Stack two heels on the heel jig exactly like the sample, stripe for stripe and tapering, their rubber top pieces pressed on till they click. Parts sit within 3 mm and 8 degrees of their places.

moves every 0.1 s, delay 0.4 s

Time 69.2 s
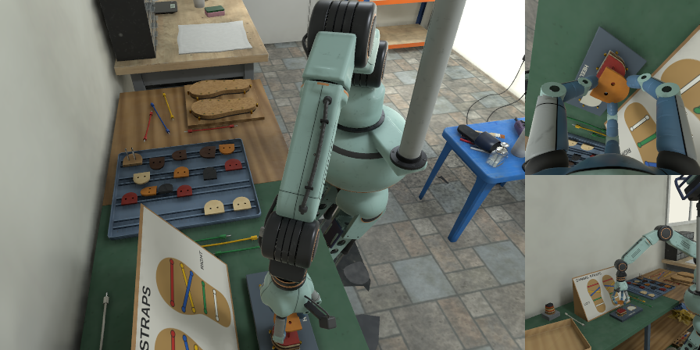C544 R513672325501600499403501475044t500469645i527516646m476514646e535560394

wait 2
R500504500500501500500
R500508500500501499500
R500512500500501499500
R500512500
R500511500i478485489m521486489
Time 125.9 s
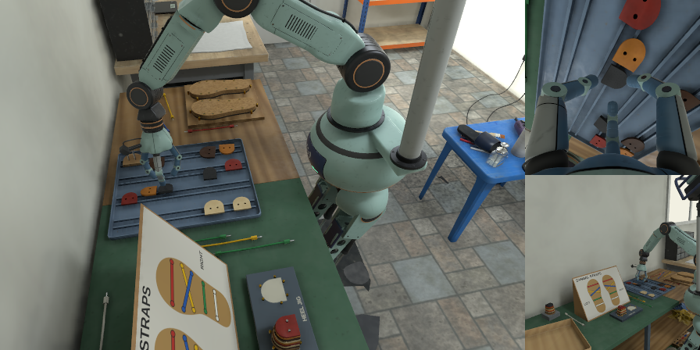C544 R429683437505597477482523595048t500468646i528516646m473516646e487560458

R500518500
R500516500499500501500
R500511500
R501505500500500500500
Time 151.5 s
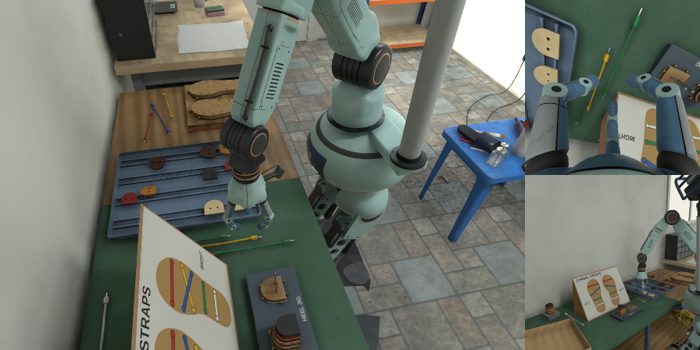C544 R491672392501600499497499400048t500468646i528516646m473516647e522536428

R479501550501525500500
R480501551501525500500
R479501551501525501500
R479501551501526501500
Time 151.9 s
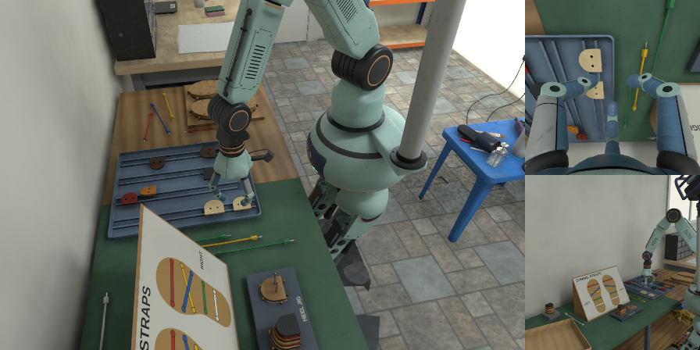C544 R482672413501600499460499409049t500467646i528516646m472516647e518534439

R480501550501525500500
R479501551501525500500
R479501551501525500500
R480501550501525500500
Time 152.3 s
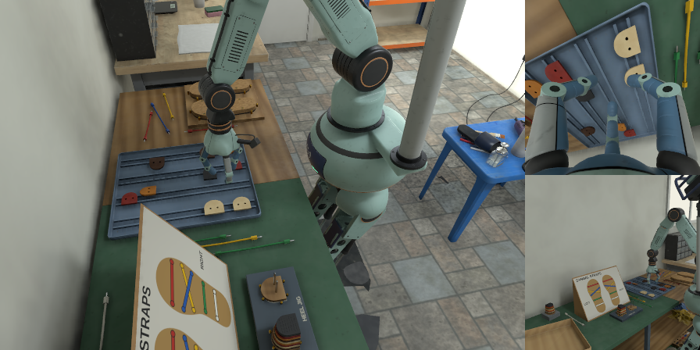C544 R473672435500600499428499430049t500467646i528516646m472516647e513534450

R479501550501525500500
R480504548501524500500
R481509545501522501500
R486517535501517501500
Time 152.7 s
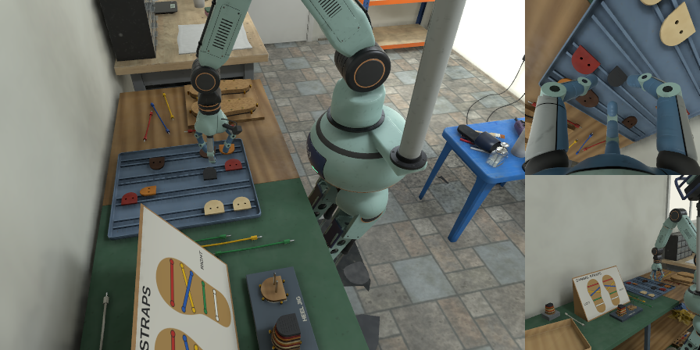C544 R464673458501600499407500462049t500467646i528516646m472516647e509535462

R491521522501511500500
R495520510501506500500
R499514502
R500508500
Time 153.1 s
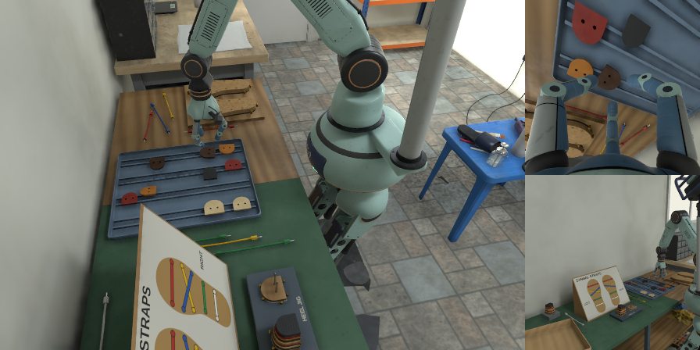C544 R456677476500600499400500493049t500467646i528516646m472516647e503540471

hold
hold
hold
hold
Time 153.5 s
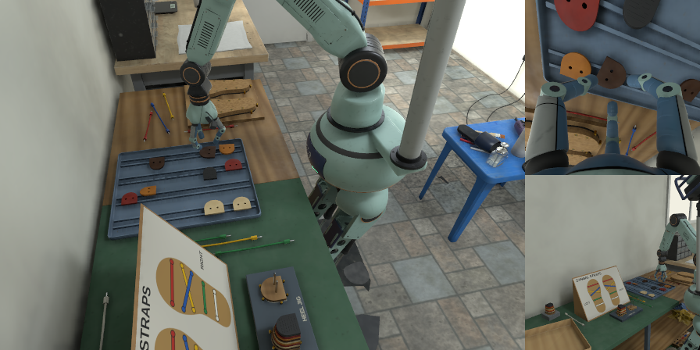C544 R455683479500600500400500499049t500467646i528516646m472516647e498545473

R500505499
R500510500
R500515500
R500517500
R500514500
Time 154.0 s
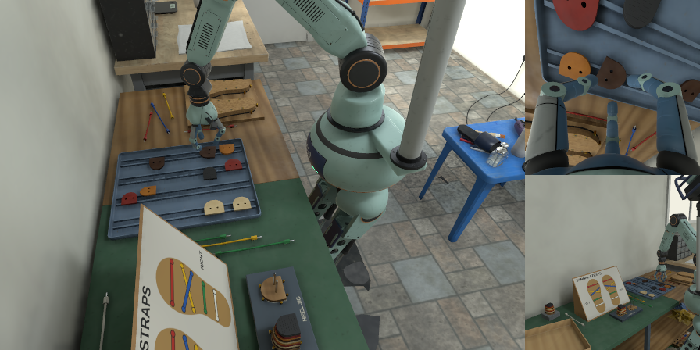C544 R455684479500600500400500498049t500467646i528516646m472516647e498545473

R500510500
R500505500
R500502500
Rt500499500m505497500
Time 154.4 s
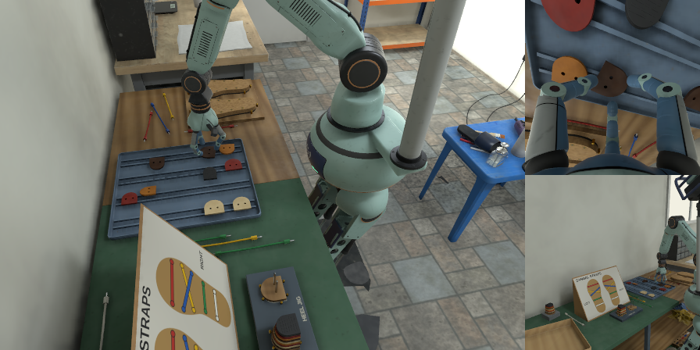C544 R455691479500600500400500498049t500467646i528516646m472516647e494550473

hold
Rm502499500
Rt500506499i493496498m506497497
hold
Rt500506499m505496498
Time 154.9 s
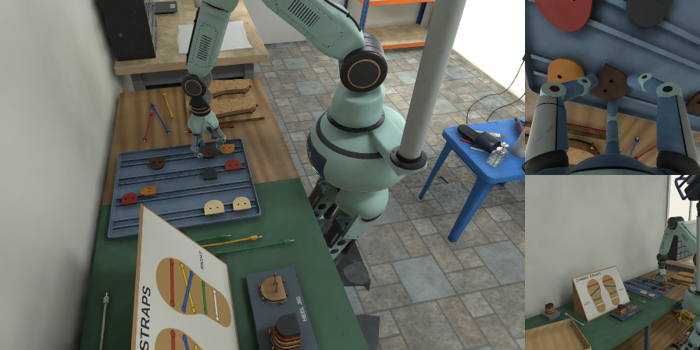C544 R455692479500600500400500498048t500467646i528516646m474515647e493551473

Rt500505499i494497499m506497499
Rt500504499i494496499m506496499
Rt500504499i493496498m507496498
R500501500t500505499i491495497m508495497
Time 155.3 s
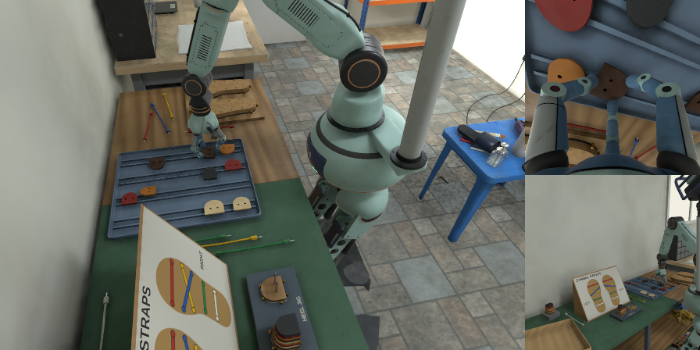C544 R455692479500600500400500498041t500470646i525515645m477513645e493551473

R500497500t500506498i490495496m509495496
R500490500i489494496m510494496
R500480500t500508497i488494495m512494495
R501472499i487493495m513493495
R503464495500499500500t500509497m514493494
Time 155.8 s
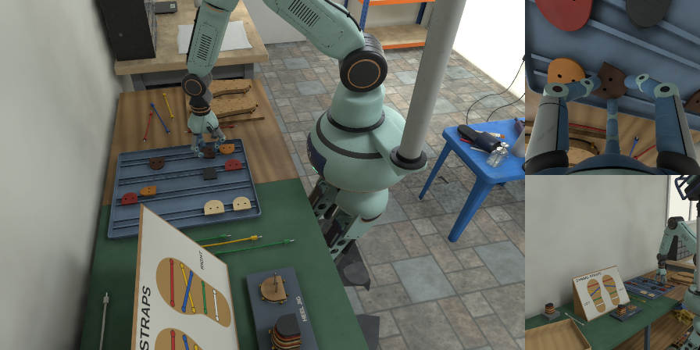C544 R455691479500600500400500498039t500472646i525514646m477513646e494550473

R505459488t500510496i485492494m515492493
R510466476t500511496i484491493m516492492
R514476465500499499500t500512495i483491492m517491491
R518488456500498499500t500513495i482490492m518491491
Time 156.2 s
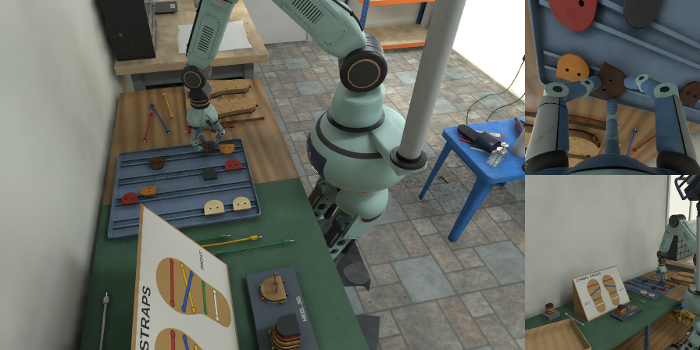C544 R455682479500600500400500498039t500472646i525514646m477512646e501542472

R520496451t500514494i481489491m519490490
R521500448499498500500t500515494i480489490m520489489
R520500449t500516494i479488490m521489489
R520500450499498500500t500516493i478488489m522488488
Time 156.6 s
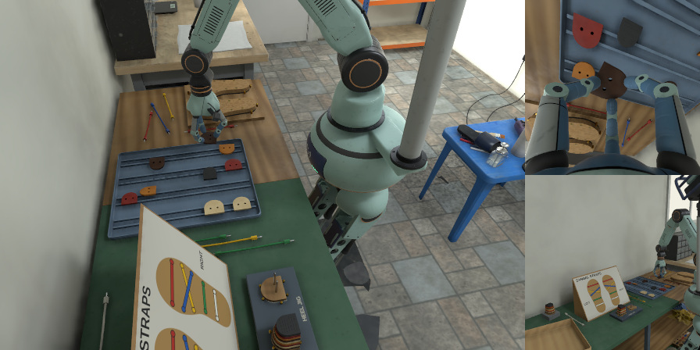C544 R460669467500600500400500497039t500472646i525514646m477512646e511534465

R521501450
R521501449499498499500
R521500448
R520500448499498499500
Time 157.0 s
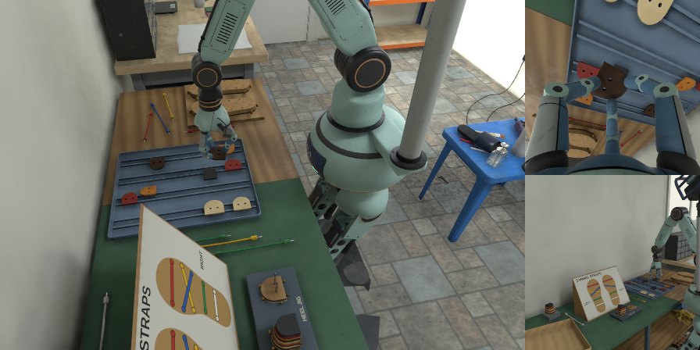C544 R470668442500600500400500493039t500472646i524514646m477512646e515531454

R520500449
R520500448498498500500
R521500448
R521500449499498500500
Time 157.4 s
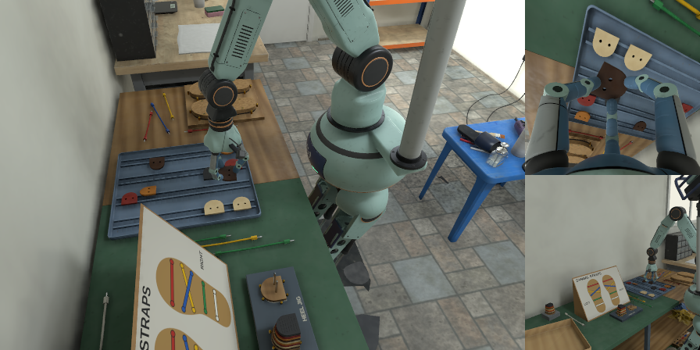C544 R479668420500600500400500491039t500472645i524514646m477512646e519531444

R520500449499498499500
R520501448499498499500
R520501449
R520500449499498500500
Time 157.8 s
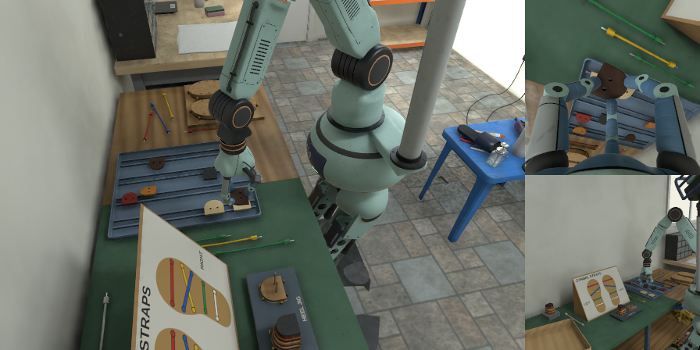C544 R487668400500600500401500489039t500472645i524514646m477512646e523533433

R520500449
R521501450499498499500
R519502453
R516506461499499500500
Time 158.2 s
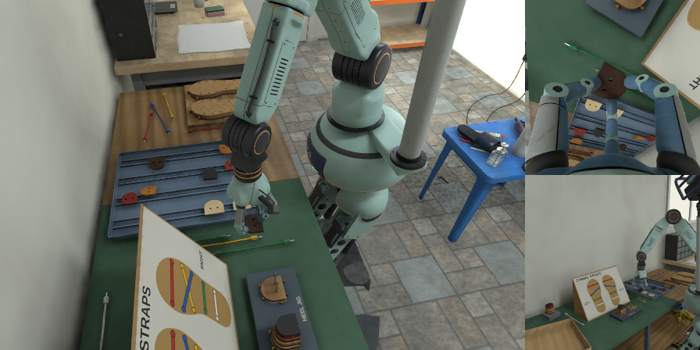C544 R496668378500600500401500486039t500472645i524514646m477512646e527537422

R512509471499499500500
R506511484
R501511495
R500507499
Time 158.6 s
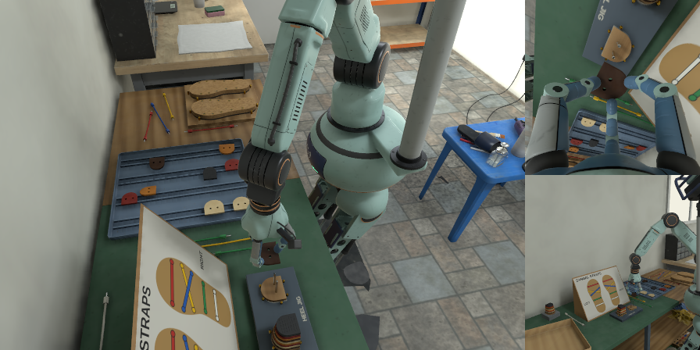C544 R505669357501600499401500484039t500472645i524514646m477512646e531543411

R500502500
R500500500499500500500
R500500500
hold
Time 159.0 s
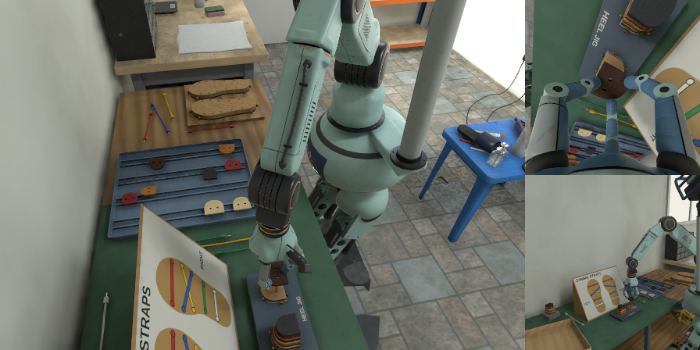C544 R507673351501600499401501483039t500472645i524514646m477512646e530547407

hold
R499501500501498501500
R499503500501497501500
R500505500
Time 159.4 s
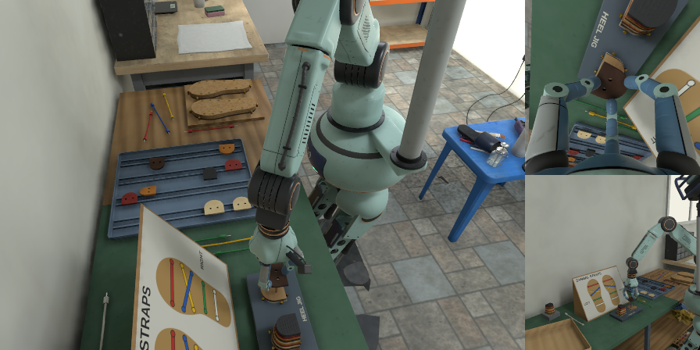C544 R507674351501600498401500483039t500472645i524514646m477512646e530547407

R500507500500499500500
R500508500
R499509500
R499512500
R500515500
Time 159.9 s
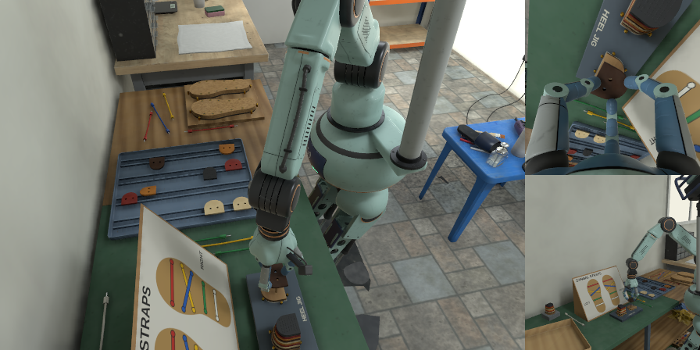C544 R507676351500600499402500480039t500472645i524514646m477512646e530548406

R500518500
R500519500
R500515500
R500508500
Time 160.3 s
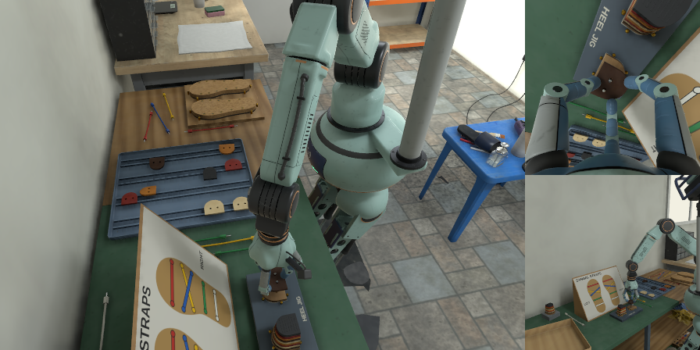C544 R507680351500600499402500480039t500472645i524514646m477512646e529551404

R500503500t500511496i485491493m515492493
Rt500500499i497498498m502500498
Rt500493501i506503501m493505501
Rt500491501i508505501m491507501
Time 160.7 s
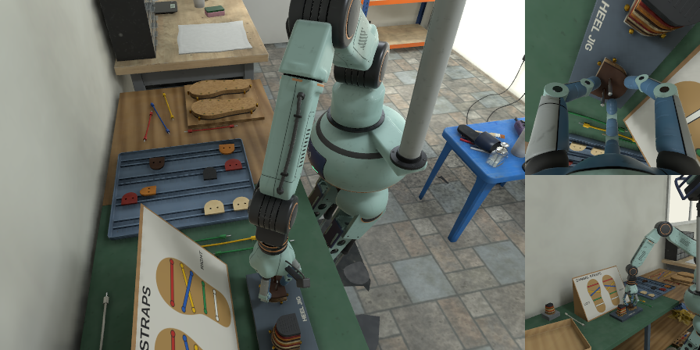C544 R507687351500600499402500480039t500472645i524514646m477512646e528555401

Rm491506501
Rt500497500i503502500m496503500
hold
hold
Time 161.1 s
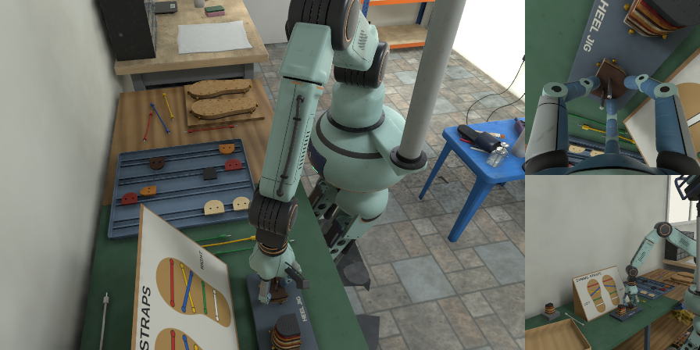C544 R507687351500600499402500480045t500468646i526515646m475514646e528555401

hold
R500495500
R500487500
R501476500
R500468501
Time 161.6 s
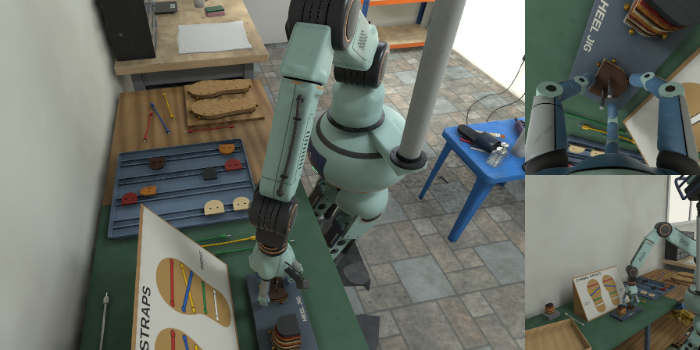C544 R507687351500600499402500480057t500463646i531518646m469519646e528555401

R498465504501503500500
R494468510501507500500t500495500i505503500m495502500
R487477522500514499500
R480485533500522499500
